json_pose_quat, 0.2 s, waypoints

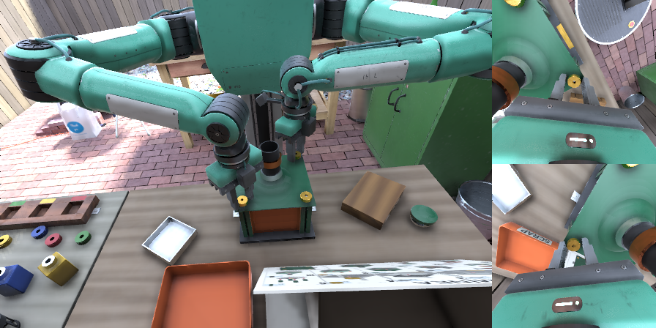R 548 -66 971, 0 0 -100, -65 76 0, 33. L 402 77 971, -1 0 -100, -75 67 1, 32. Base. Camera 912 -6 1392, -75 -8 -65, 0 99 -12
{"right": {"position": [0.548, -0.066, 0.971], "rotation": [0.001, -0.345, 0.939, 0.002], "gripper": 0.033}, "left": {"position": [0.402, 0.077, 0.971], "rotation": [0.002, 0.408, -0.913, -0.002], "gripper": 0.032}, "base": [0.000, 0.000, 0.000]}

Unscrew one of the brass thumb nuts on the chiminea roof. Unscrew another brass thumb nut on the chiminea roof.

{"right": {"position": [0.548, -0.067, 0.970], "rotation": [0.001, -0.116, 0.993, 0.002]}, "left": {"position": [0.402, 0.077, 0.972], "rotation": [0.002, 0.188, -0.982, -0.003]}, "base": [0.001, -0.001, 0.000]}
